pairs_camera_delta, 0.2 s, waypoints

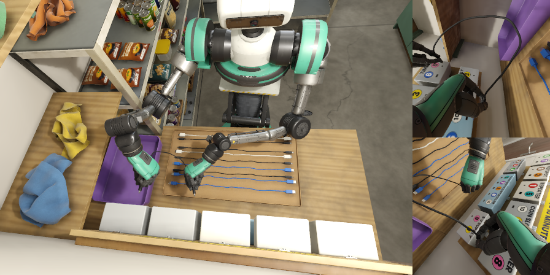R -212 148 716, -40 76 51, 91 38 13, 0, tips 13 37 124, 19 57 126, 7 45 63, -10 43 56, -22 42 51. L -51 199 870, -2 93 36, 97 -7 24, 0, tips 15 -36 124, 16 -56 126, 7 -45 63, -10 -43 56, -22 -42 51. Base. Camera 1034, -14 -41 -90

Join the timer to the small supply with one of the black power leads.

R: position x=-12 y=-3 z=-4 rotation rx=-3.6 ry=-3.5 rz=-7.6 thumb thumb_x=+6 thumb_y=+14 thumb_z=-5 index index_x=+0 index_y=-14 index_z=-6 middle middle_x=+0 middle_y=+0 middle_z=+0 ring ring_x=+0 ring_y=+0 ring_z=+0 little little_x=+0 little_y=+0 little_z=+1 | L: position x=-34 y=+6 z=-7 rotation rx=-0.8 ry=+0.9 rz=+8.6 thumb thumb_x=+4 thumb_y=-22 thumb_z=-8 index index_x=+4 index_y=+22 index_z=-9 ring ring_x=+0 ring_y=+0 ring_z=+0 little little_x=+1 little_y=+0 little_z=+1 | base forward=+0 left=+0 turn_left=+0.0
